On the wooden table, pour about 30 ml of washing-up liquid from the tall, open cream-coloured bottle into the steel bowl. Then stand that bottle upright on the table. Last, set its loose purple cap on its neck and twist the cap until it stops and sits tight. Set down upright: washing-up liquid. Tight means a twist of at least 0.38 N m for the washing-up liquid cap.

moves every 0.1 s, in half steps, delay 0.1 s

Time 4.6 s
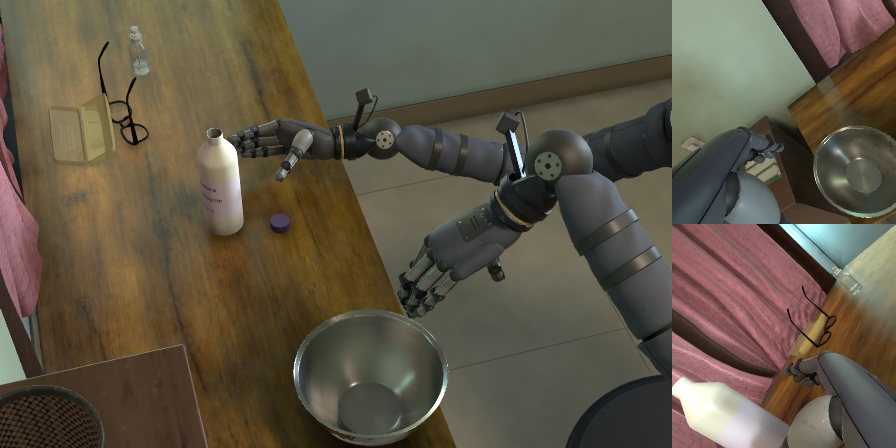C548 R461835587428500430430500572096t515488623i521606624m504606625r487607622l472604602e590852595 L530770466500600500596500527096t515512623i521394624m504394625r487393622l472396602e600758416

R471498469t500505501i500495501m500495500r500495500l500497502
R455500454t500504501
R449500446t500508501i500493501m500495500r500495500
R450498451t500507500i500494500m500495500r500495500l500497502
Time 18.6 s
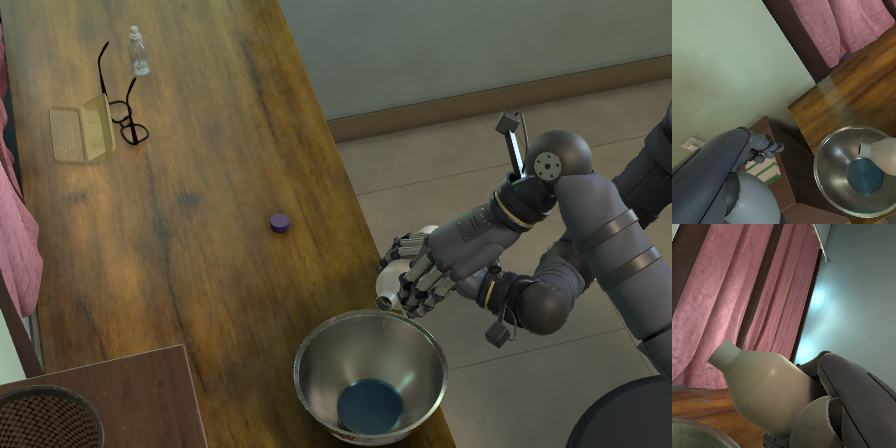C548 R514818507420556518459425552028t515520622i520566624m504559625r488565621l472585610e589858545 L530770466500600500596500527096t515512623i521394624m504394625r487393622l472396602e600758416

hold
hold
hold
hold
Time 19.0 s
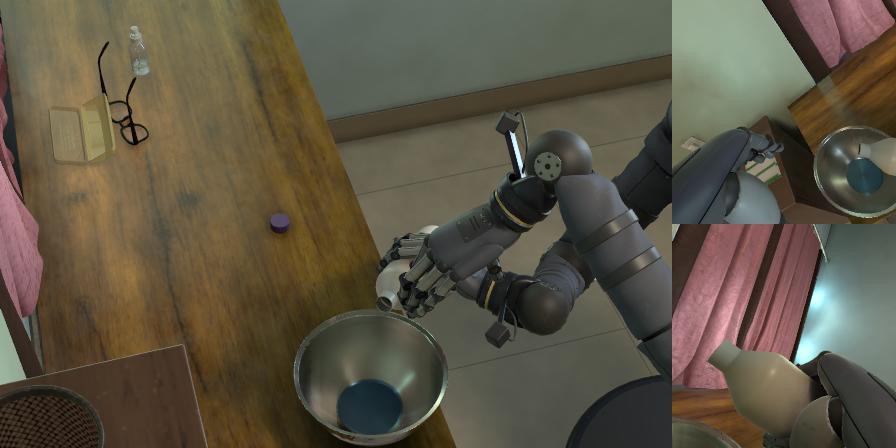C548 R514818507420556518459425551028t515520622i520566624m504559625r488565621l472585610e589858545 L530770466500600500596500527096t515512623i521394624m504394625r487393622l472396602e600758416

hold
hold
hold
R500500497494500502500
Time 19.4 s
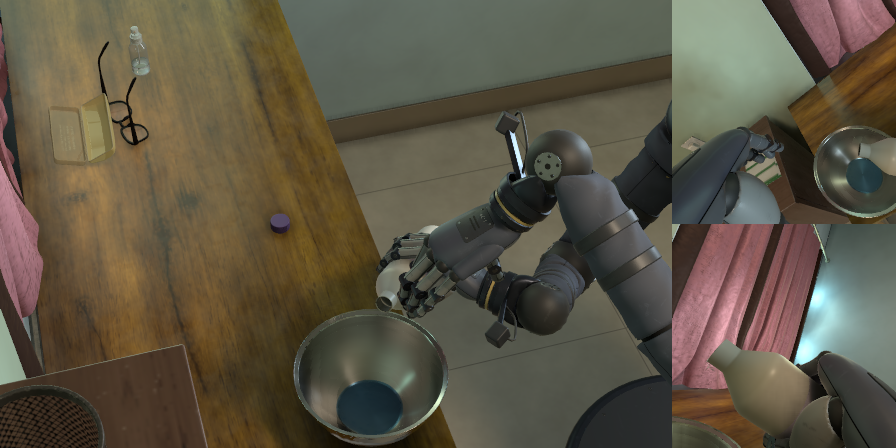C548 R514818507420556518459425551028t515520622i520566624m504559625r488565621l472585610e589858545 L530770466500600500596500527096t515512623i521394624m504394625r487393622l472396602e600758416

R499500496485500507500
R495502497475502514500e506504500
R490502501466502519500
R483502514462502520500
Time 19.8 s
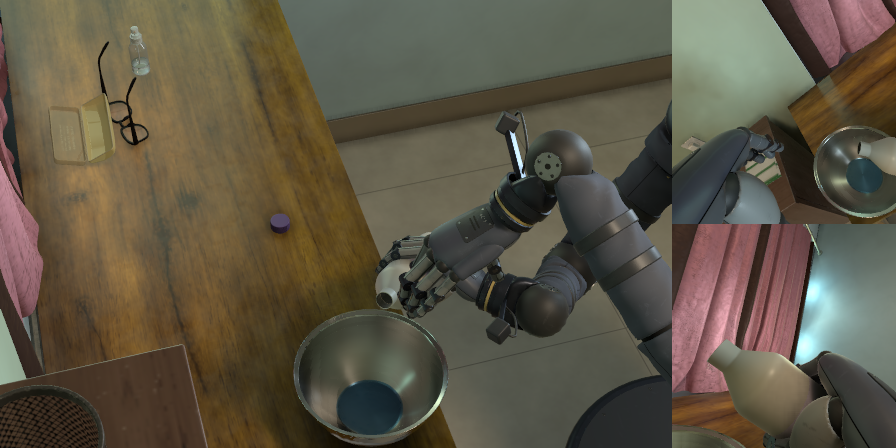C548 R514818506416553512463429560028t516520622i520566624m504559625r488565621l472585610e590858545 L530770466500600500596500527096t515512623i521394624m504394625r487393622l472396602e600758416

R479500528462500520500e504508520
R476498539464500520500e488500542
R474498543467502517500e485496544
R472496545467502517500e487496540
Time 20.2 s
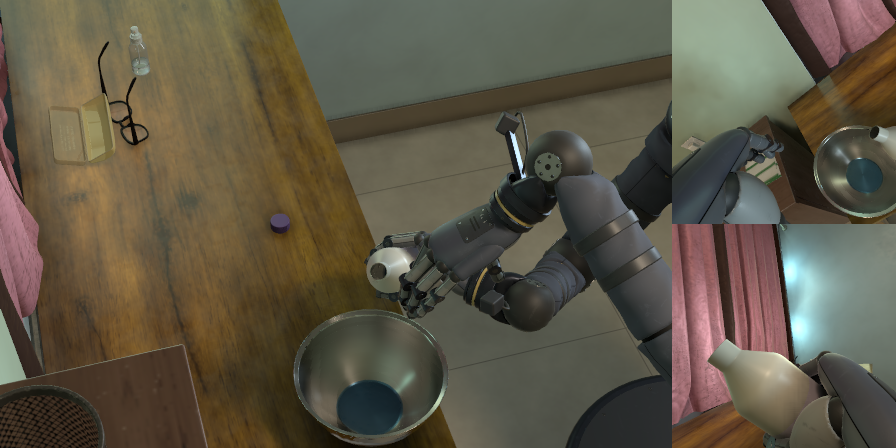C548 R509818511409542499473444579028t515520622i520566624m504559625r488565621l472585610e590860550 L530770466500600500596500527096t515512623i521394624m504394625r487393622l472396602e600758416

R474496543467502517500e484494543
R474496543467502517500e482492544
R472496545469502516500e481488545
R472498545469502516500e490492538
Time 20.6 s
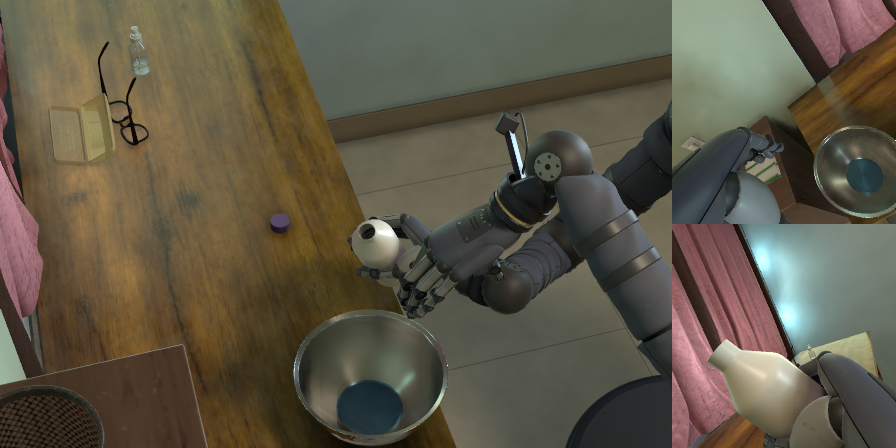C548 R501817521404526490481465592028t515520622i520566624m504559625r488565621l472585610e586858562 L530770466500600500596500527096t515512623i521394624m504394625r487393622l472396602e600758416

R472498545467502517500e501500526
R472504545466502519500e509506516
R472512545466502519500e518512506
R476530536473502515500e524516503
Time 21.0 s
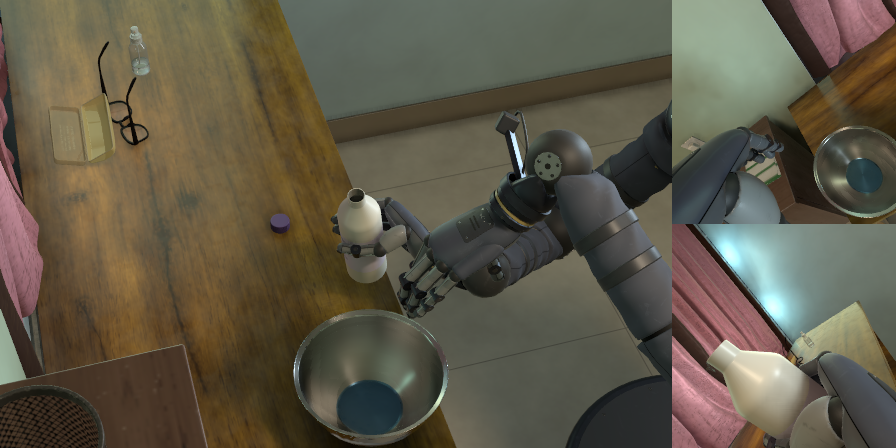C548 R496817530402512487485485598028t515520622i520566624m504559625r488565621l472585610e587858565 L530770466500600500596500527096t515512623i521394624m504394625r487393622l472396602e600758416

R485546523484502509500e525516508
R493548511493500504500e521512509
R500540503497500500500e516510507
R501530502e511506504
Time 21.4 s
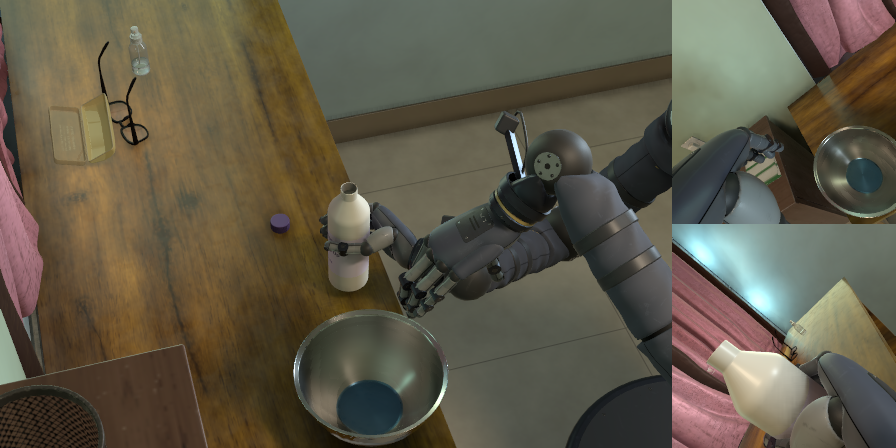C548 R492825535401502487487498599028t515520622i520566624m504559625r488565621l472585610e592861567 L530770466500600500596500527096t515512623i521394624m504394625r487393622l472396602e600758416

R502518499e507504502
R502508499500500500500
hold
R500502500
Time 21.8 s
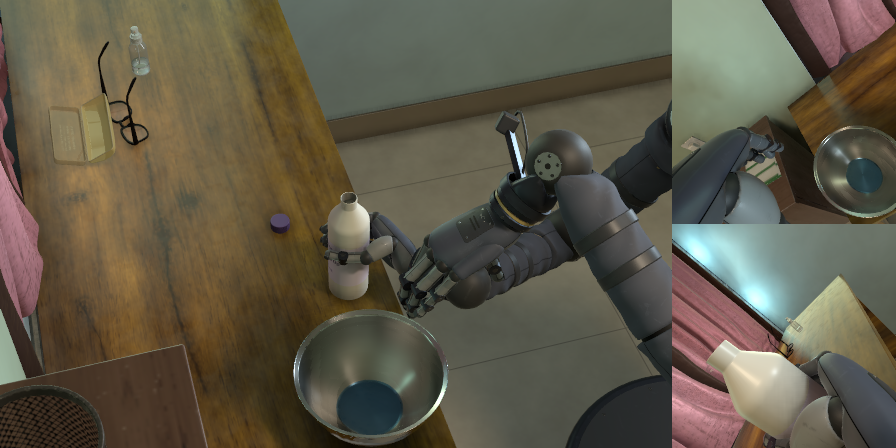C548 R492829535401502487487499599028t515520622i521566624m504559625r488565621l472585610e593862568 L530770466500600500596500527096t515512623i521394624m504394625r487393622l472396602e600758416

hold
Rt503526494i500483496m500492497r500497499
Rt501509499i500494499m500497499r500499500
Rt500499500i500501500m500501500r500501500l500501500
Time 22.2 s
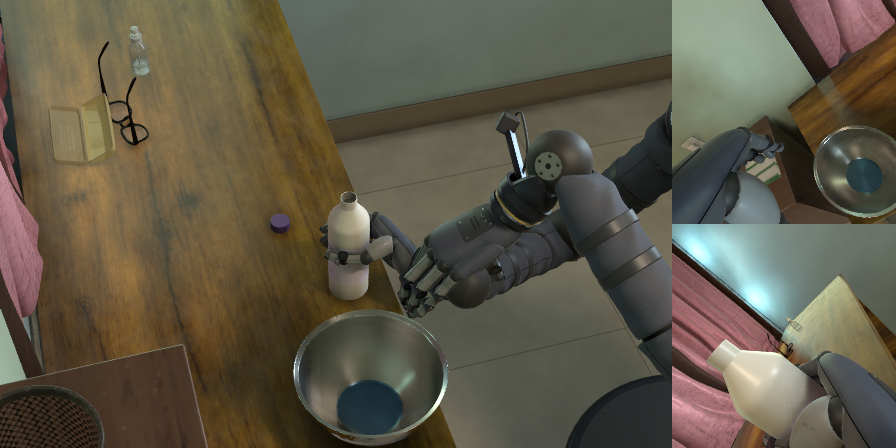C548 R492830535401502487487499599028t516520622i521566624m504559625r488565621l472585610e593862568 L530770466500600500596500527096t515512623i521394624m504394625r487393622l472396602e600758416

Rt499498500i499502500m500502500r500502500l500502500
Rt499498500i500502500m500503500r500504500l501501500
Rt499497500i500503500m500504500r500505500l501501500
Rt499488501i500514500m500516500r500516500l501507498
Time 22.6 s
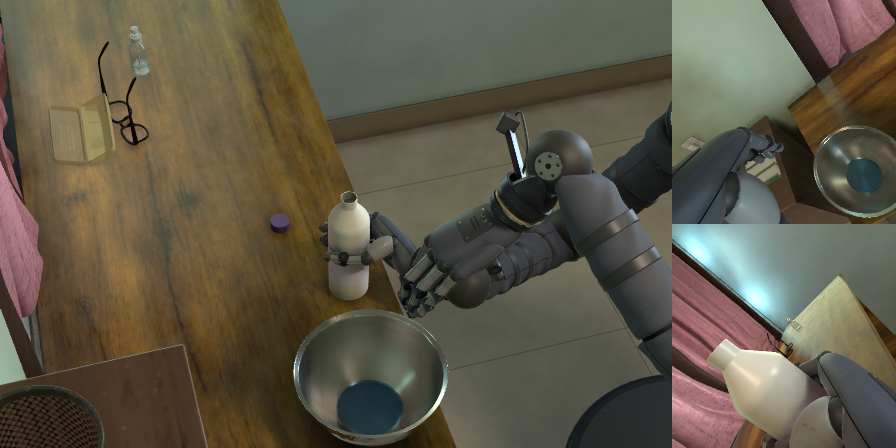C548 R492830535401503487487499599034t516516623i521570625m504562625r488567621l472588610e593862568 L530770466500600500596500527096t515512623i521394624m504394625r487393622l472396602e600758416

Rt500477501i500526500m500529500r500523500l499516493
Rt500475500i500525500m500528501r500522501l499517492
Rt500485500i500515500m500521500r500516500
Rt500498500i500506500m500512499r500510500l500504498
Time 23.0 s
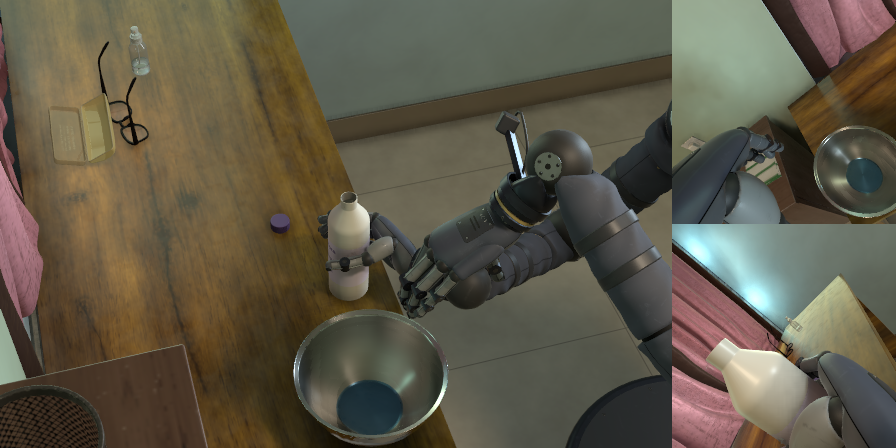C548 R492830535401503487487499599079t515496624i521593625m504587626r488589622l472601604e593862568 L530770466500600500596500527096t515512623i521394624m504394625r487393622l472396602e600758416

R500500500t500504501
Rl500499501
Rm500501500l500498501
Rl500497502
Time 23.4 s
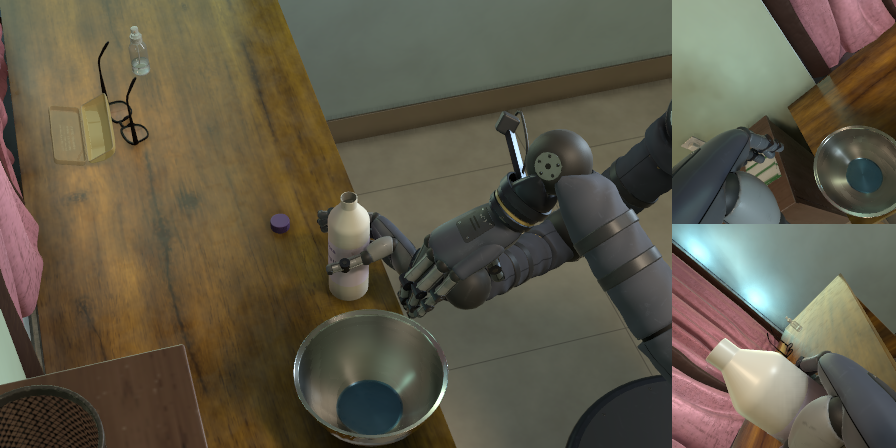C548 R492830535401502487487499599090t515494624i521599625m504599625r488599622l472605602e593862567 L530770466500600500596500527096t515512623i521394624m504394625r487393622l472396602e600758416

Rl500496502
Rl500496502
hold
hold
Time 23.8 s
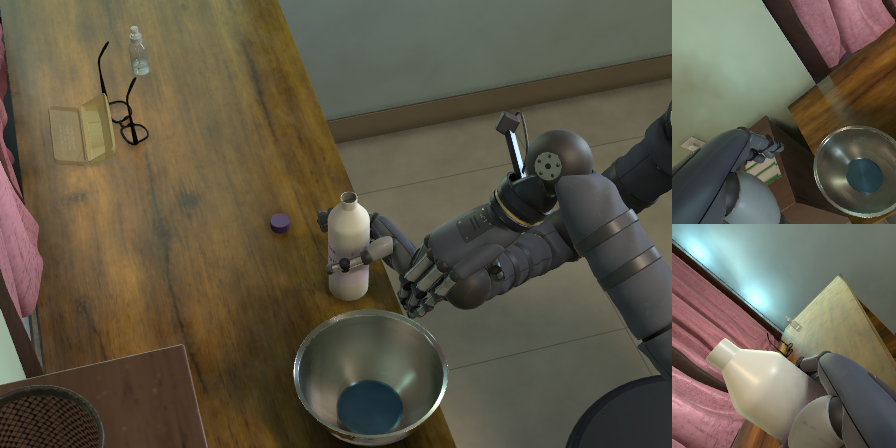C548 R492830535401502487487499599090t515494624i521599625m504599625r488599622l472600604e593862567 L530770466500600500596500527096t515512623i521394624m504394625r487393622l472396602e600758416

hold
L501500502
L501508507507496505500
R503498500 L500518518512494511500
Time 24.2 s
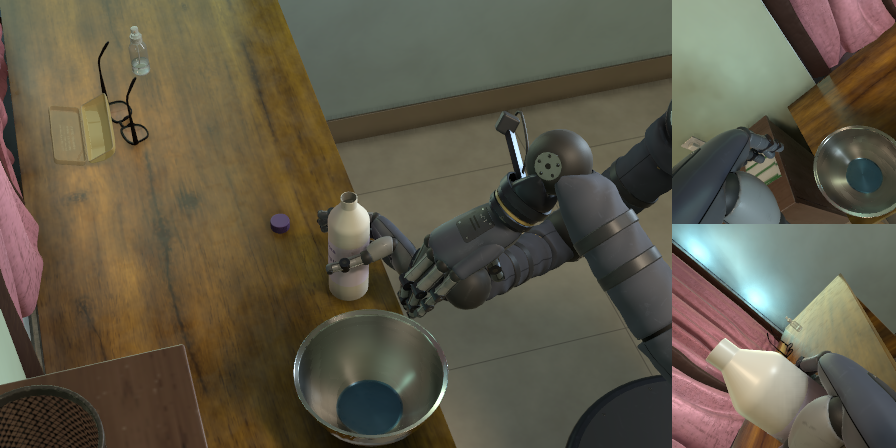C548 R492830535401502487487499599090t515494624i521599625m504599625r488599622l472599605e593862567 L530770466500600500596500527096t515512623i521394624m504394625r487393622l472396602e600758416

R520496502 L500530531521488519500
R539494506 L501540541529484525500
R562492508 L500548550535482528500
R577488510e539518524 L501552554538480528500
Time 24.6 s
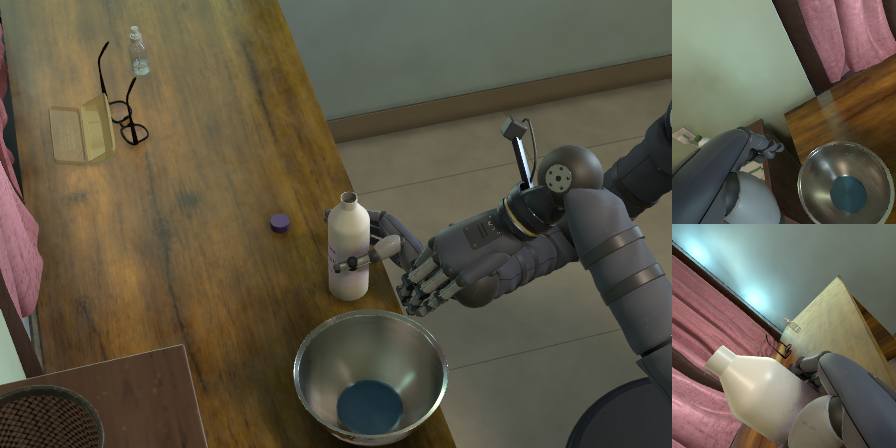C548 R496829536401503487487499599090t515494624i521599625m504599625r488599622l472599605e596863569 L530776473486598514593508536096t515512623i521394624m504394625r487393622l472396602e600764412

R584482512e542516530 L501554554538480528500
R578466517504496499500e533510532 L501556557537480531500
R539428527516484491500e495490544 L500556558537480531500
R496394535528474484500e450464556 L500556558539480530500
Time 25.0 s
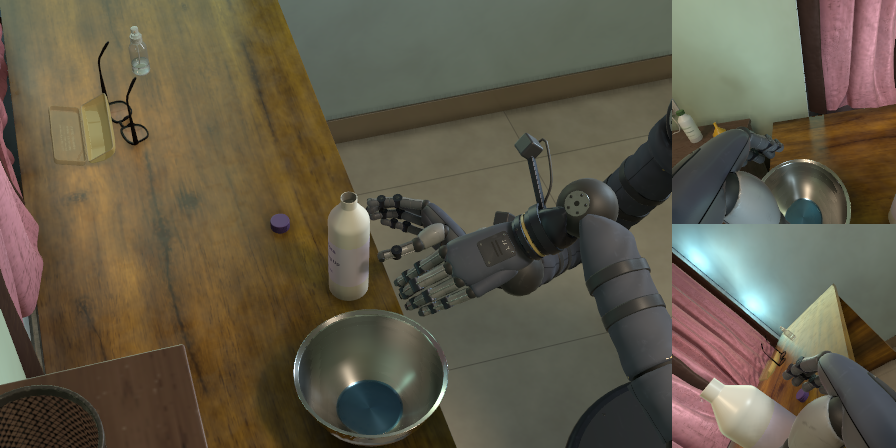C548 R513825539401503485485497599090t515494624i521599625m504599625r488599622l472599605e604867575 L529788485461585536584517552096t515512623i521394624m504394625r487393622l472396602e597776410

R473386539534468481500e430444565 L500558558539480530500
R467400536534466481500e431434573 L500560558537480531500
R466424531536466480500e444430577 L501558560537480531500
R462446530537466482500e460428579 L500556561539480530500
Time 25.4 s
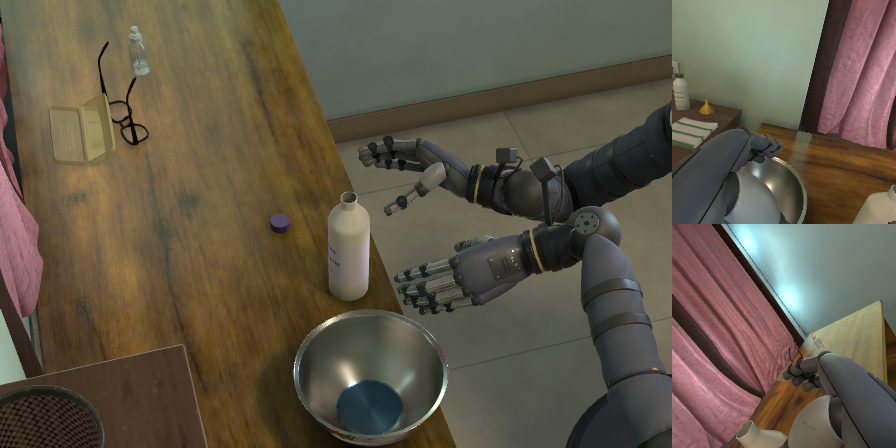C548 R510803546408521467463479590090t515494624i521599625m504599625r488599622l472599605e591856588 L528799499437561549570518569096t515512623i521394624m504394625r487393622l472396602e592791416

R459464529536466480500e474428580 L500556561540480531500
R458474528536466480500 L497558561539480533500e495608580
R457480526536466480500 L497560561537480531500e510626592
R457488524536466480500 L494564561536480530500e526628599
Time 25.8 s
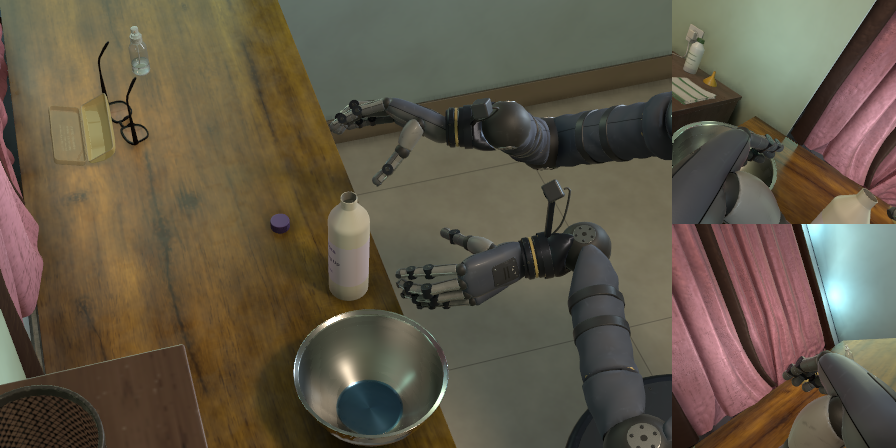C548 R502795551423545455438463569090t515494624i521599625m504599625r488599622l472599605e584840604 L526810512419529551556511582096t515512623i521394624m504394625r487393622l472396602e589811431

R456494525536466480500 L481568558531482526500e532604596
R454498523534466479500 L466570553523488520500e541588588
R454502523534468479500 L465556536512494511500e539566564
R453506522534468481500 L472538516e528542539
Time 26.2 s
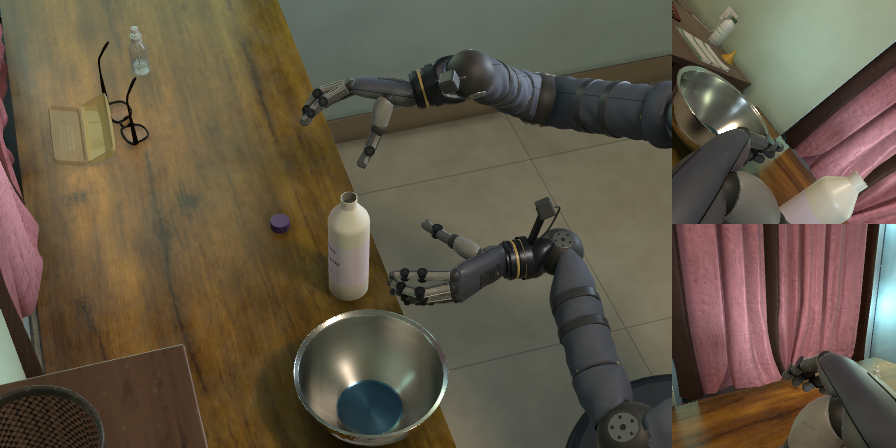C548 R493794556444568453418460539090t515494624i521599625m504599625r488599622l472599605e581825614 L522824525410502544544501590096t515512623i521394624m504394625r487393622l472396602e595834452

R454512521534466481500 L484518503
R453520519536466480500 L494506500
R453530519536468480500
R453540516536468480500
